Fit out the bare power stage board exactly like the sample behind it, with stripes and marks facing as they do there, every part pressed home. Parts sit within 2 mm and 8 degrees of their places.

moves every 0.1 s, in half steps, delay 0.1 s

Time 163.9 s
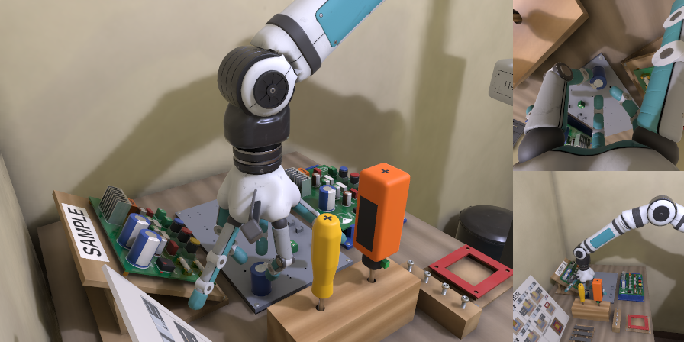C527 R499591362500600500446500584039t500472646i613463629m516523647r484522646l388463630e578477401

R502514502t500505500m497496500r502497500
R502506502m497496500
Rt500505500m497496500r502497500
Rt500505500m497496500r502497500
Rt500505500m497496500r502497500
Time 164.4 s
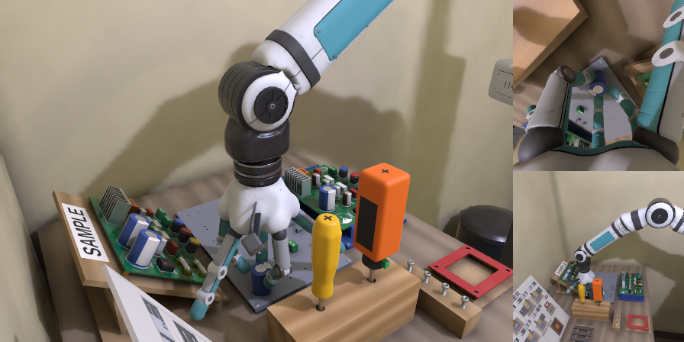C527 R499595362500600500446500584031t500477647i613463629m514519647r486520646l388463630e578479401

Rt500500499m500499500r503497501
Rt500504498m497496498r502498499
Rt500513494i497501502m493490494r506492495l502501502
Rt500520489i494502505m489485490r509487491l505502505
R502494502t500515491i494502505m491488492r507490493l507503506
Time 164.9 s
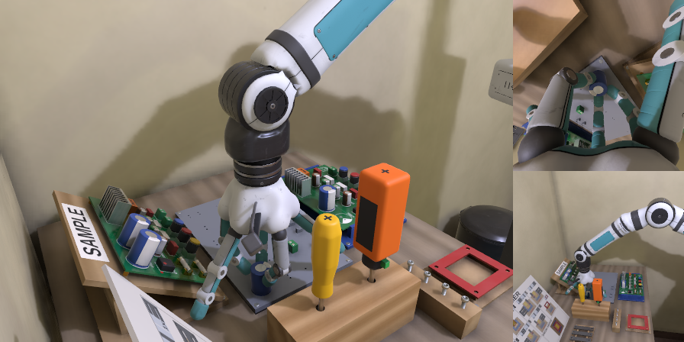C527 R499595362500600500446500584025t500481646i611464631m512517647r488518646l388464630e578479401

R502488502t500514492i494502505l507502506
R502482502i494502505l506502505
R504472503i494502505m492488493l506502505
R507464507498506500500i494502504r507489494
R522464524498526500500t500515492i494502504
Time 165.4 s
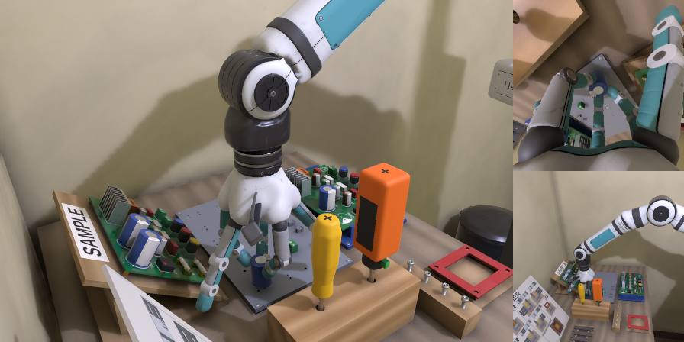C527 R500591362500600500447500585024t500481646i602467638m512517647r487518646l398467639e578477401

R541470544500550500500i494502504m492488492r508489493
R565482569500578500500t500516491i494502504m491487492r508488493
R582492588500600500500t500518489m490485490r509486491
R592496598500610498500t500520488i498501501m489484489r510485490
R592498598500612498500
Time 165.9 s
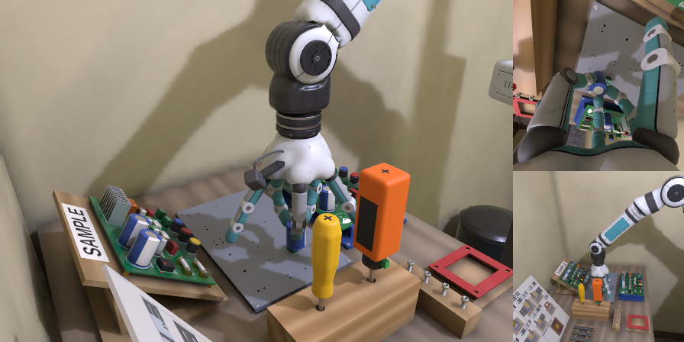C527 R515586379500600500511501599024t500481646i594469644m511516646r487517646l400468640e587461409

R587498593500608498500
R579498581500596498500i499501500
R557500557502568498500
R532502534502540498500i497501501
R513506517502518500500i497501501
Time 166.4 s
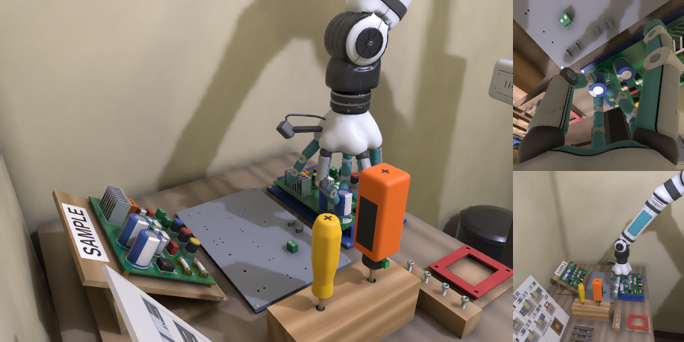C527 R535586399500600500581500558024t500481646i592470644m511516646r487517646l400468640e598447420

R503508505500504500500
R500508500
R502504502
hold
R502498502
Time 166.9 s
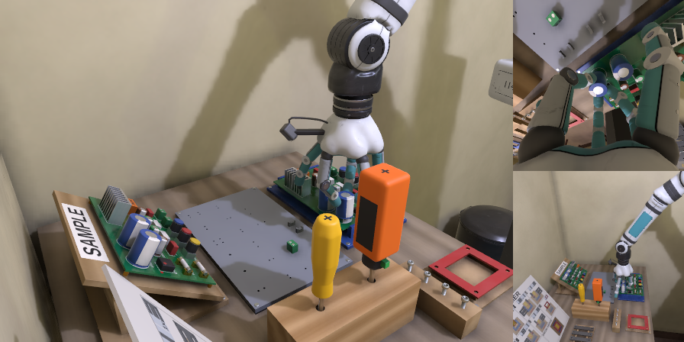C527 R536588400500600500584500554024t500481646i589471645m511516646r487517646l400468640e598447420

hold
hold
R502502502502504500500
R499504504502506502500
R499502504502504502500
R502500502
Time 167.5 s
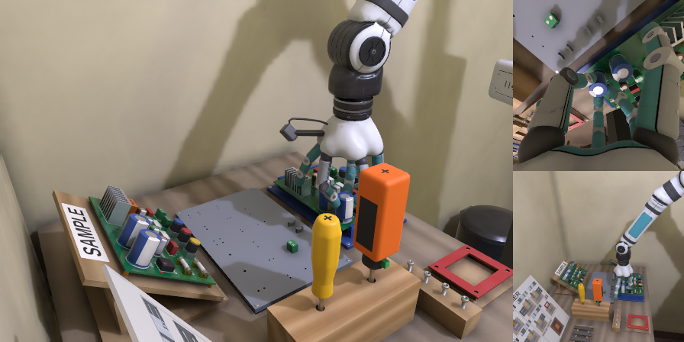C527 R535589400499600501585500552024t500481646i589471645m511516646r487517645l400468640e597447420

R502502502
R502504502
R502508502
R502514502
R502516502
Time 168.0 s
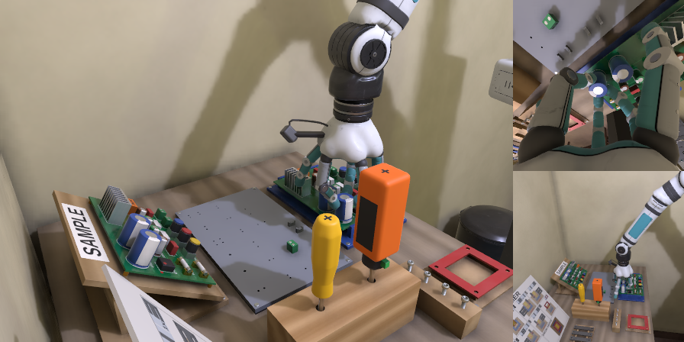C527 R535590400499600501585500552024t500481646i589471645m511516646r488517645l400468640e597448420

R502518502
hold
hold
R502506502t500515492m492488493r508489494
R502500502t500505497m497496498r503496498
R502500502t500499500m499500500r499500500
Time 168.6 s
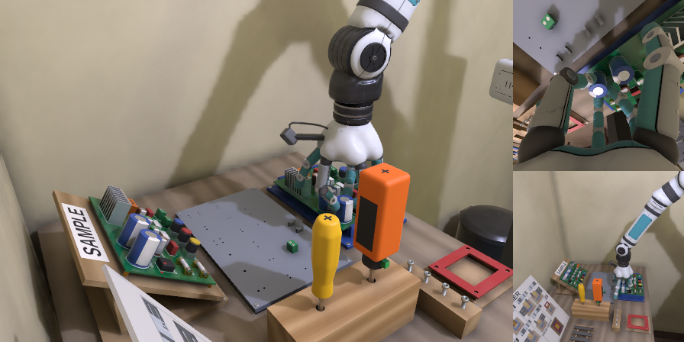C527 R535591400499600501585500552024t500482646i589471645m511517646r487517645l400468640e596448419

R502498502m500500499
R502484502m500500499r500500499
R502470502t500500499m501500500r500500499
R494464497498500502500t500498500m501502500r499502500
R480468486496500501500t500500501i523492484m501500501r498503502l487496489
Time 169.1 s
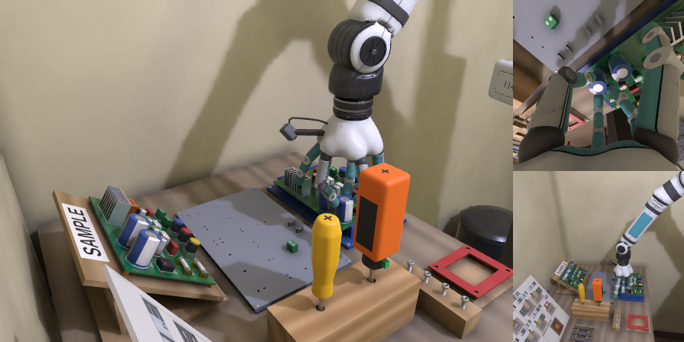C527 R535588400499600501585500552027t500480646i589471645m512518646r486519645l400468640e598447420

R440484463487498504500t500502501m498497500
R407502441481496507500t500506497i517494489m497494497r503496498l491497492
R405524440480496509500t500501500i508497494m500499500r501499500l496498496
R424540450484496507500t500500501m499499501r502497500
R458544474491498504500i501500499m500500502r501498501
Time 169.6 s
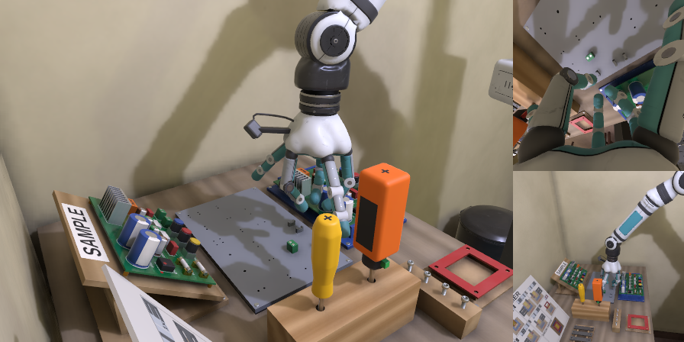C527 R518586388495599489584510553023t500483645i612464630m511515645r486519645l389464630e591453418

R489540494r502497501
R502526502t500502499m499498499r501499499
R504512503498500502500t500501500i502499498m500499500r502497500
Rt500499500
R502500502t500499500m500501500
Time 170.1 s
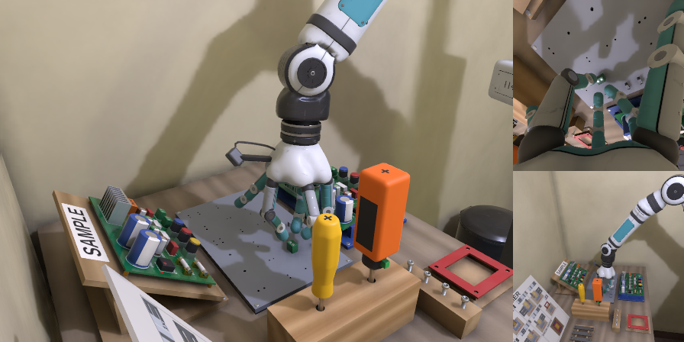C527 R512595384493599485583514554021t500482646i611464631m511514646r488517646l388463629e585460416

Ri501500499r501499500
hold
R502500502
R502508502
R502514502i502499498
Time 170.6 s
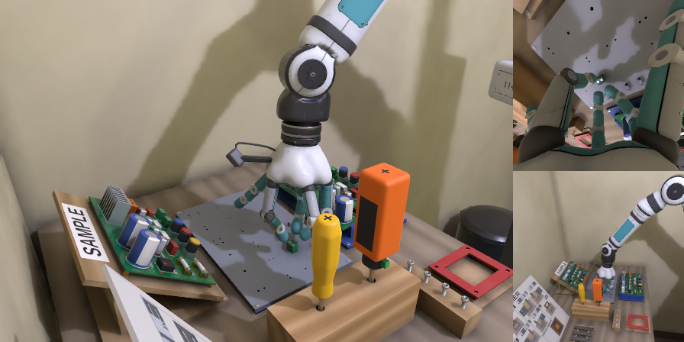C527 R512595385493599485583514553021t500481646i611464631m511515646r489515647l388463629e585460416

R502518502
R502518502t500501500m499499500r501499500
R502514502t500504500i501500499m498496500r503496500
R502508502
Rt500504500m497496500r503496500
